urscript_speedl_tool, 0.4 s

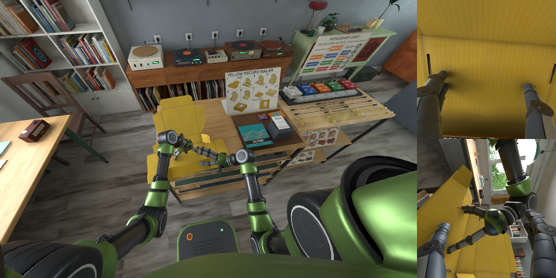R -41 658 357, -98 5 19, -5 -100 2, 126, tips 0 -75 146, 12 74 147, -12 74 147. L -134 757 431, -3 100 9, 97 1 25, 126, tips 0 76 146, 12 -74 147, -12 -74 147. Base. Head -10 54. Camera 774, 0 81 59, 100 0 0

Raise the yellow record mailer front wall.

speedl(in_tool([0.095, 0.016, -0.061, -0.24, 0.03, 0.00]), a=5) # right
rq_move(1) # right
set_thumb([0.000, 0.000, 0.001]) # right
set_index([0.000, 0.000, 0.000]) # right
set_middle([0.000, 0.000, 0.000]) # right
speedl(in_tool([0.000, 0.000, -0.004, 0.00, 0.00, 0.00]), a=5) # left
rq_move(17) # left
set_thumb([0.000, -0.001, -0.003]) # left
set_index([0.000, 0.000, 0.000]) # left
set_middle([0.000, 0.000, 0.000]) # left
set_base([0.000, 0.000, 0.000])
set_head([0.00, 0.00])
